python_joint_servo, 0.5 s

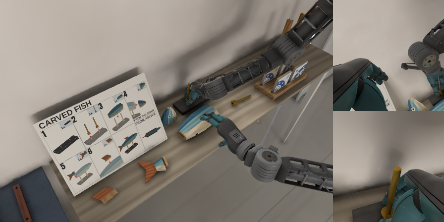R joints 16 10 -27 74 -28 -88 134, 555 -281 839, 42 -7 -91, -16 -99 0, 25, tips 15 27 124, 24 67 125, 6 67 123, -10 40 61. L joints 4 13 -19 92 89 -42 -78, 521 12 981, 36 -61 -71, -34 62 -71, 96, tips 15 12 123, 21 -106 124, 4 -106 125, -13 -107 122. Torso joints 504. Base. Camera 761 550 1716, -9 -66 -75, -99 12 0
right.servo_j([0.277, 0.175, -0.479, 1.290, -0.482, -1.529, 2.340])
right.gripper.move(0.025)
right.move_thumb(0.015, 0.027, 0.124)
right.move_index(0.024, 0.067, 0.125)
right.move_middle(0.006, 0.067, 0.123)
right.move_ring(-0.010, 0.040, 0.061)
left.servo_j([0.077, 0.225, -0.336, 1.611, 1.554, -0.731, -1.369])
left.gripper.move(0.096)
left.move_thumb(0.015, 0.012, 0.123)
left.move_index(0.021, -0.106, 0.124)
left.move_middle(0.004, -0.106, 0.125)
left.move_ring(-0.013, -0.107, 0.122)
torso.move(0.504)
base.move(0.000, 0.000, 0.000)

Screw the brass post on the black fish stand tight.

right.servo_j([0.199, 0.689, -0.671, 1.533, 0.070, -0.734, 1.591])
right.gripper.move(0.029)
right.move_thumb(0.015, 0.026, 0.124)
right.move_index(0.024, 0.069, 0.125)
right.move_middle(0.006, 0.071, 0.124)
right.move_ring(-0.010, 0.041, 0.060)
left.servo_j([0.078, 0.226, -0.336, 1.612, 1.552, -0.731, -1.367])
